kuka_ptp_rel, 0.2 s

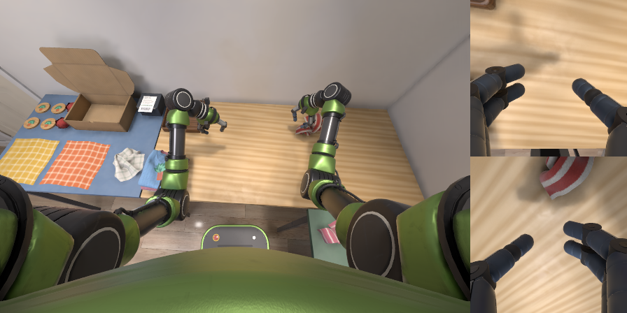R joints 17 26 85 36 -89 123, 645 -319 127, 2 1 -100, -69 -72 -2, 32, tips 0 -25 146, 12 24 147, -12 24 147. L joints -4 16 106 46 -103 108, 566 95 172, 17 -10 -98, -3 -100 9, 51, tips 0 34 146, 12 -33 146, -12 -33 147. Torso joints 643. Base. Head 0 63. Camera 98 -1 829, 45 0 -89, 0 -100 0

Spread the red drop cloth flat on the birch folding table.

R: PTP_REL {A1 0.65, A2 0.55, A3 -1.57, A4 -0.97, A5 1.69, A6 1.11}
R: GRIP(31.8)
L: PTP_REL {A1 0.01, A2 -0.02, A3 0.05, A4 0.01, A5 -0.01, A6 0.01}
L: GRIP(51.0)
